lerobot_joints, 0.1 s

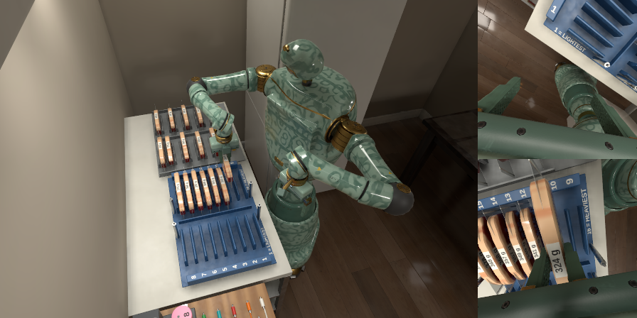R joints 94 28 -84 114 -128 117 -23, 391 -79 183, -1 -1 -100, -94 35 0, 22. L joints 112 68 -90 131 146 -120 105, 343 276 245, 0 0 -100, 0 -100 0, 110. Torso joints 370. Base. Camera 863 689 1131, -40 -56 -72, -82 58 0
{"right_j1.pos": 94.0, "right_j2.pos": 28.0, "right_j3.pos": -84.2, "right_j4.pos": 114.3, "right_j5.pos": -128.4, "right_j6.pos": 117.5, "right_j7.pos": -22.5, "right_grip.pos": 20, "left_j1.pos": 112.2, "left_j2.pos": 67.8, "left_j3.pos": -90.5, "left_j4.pos": 131.1, "left_j5.pos": 145.5, "left_j6.pos": -120.0, "left_j7.pos": 105.1, "left_grip.pos": 100, "t1.pos": 369.6, "forward.pos": 0.0, "left.pos": 0.0, "turn_left.pos": 0.0}

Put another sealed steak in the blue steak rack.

{"right_j1.pos": 91.0, "right_j2.pos": 23.3, "right_j3.pos": -85.7, "right_j4.pos": 111.9, "right_j5.pos": -130.8, "right_j6.pos": 114.9, "right_j7.pos": -19.1, "right_grip.pos": 15, "left_j1.pos": 112.2, "left_j2.pos": 67.7, "left_j3.pos": -90.5, "left_j4.pos": 131.1, "left_j5.pos": 145.6, "left_j6.pos": -119.9, "left_j7.pos": 105.2, "left_grip.pos": 100, "t1.pos": 369.6, "forward.pos": 0.0, "left.pos": -0.1, "turn_left.pos": 0.0}
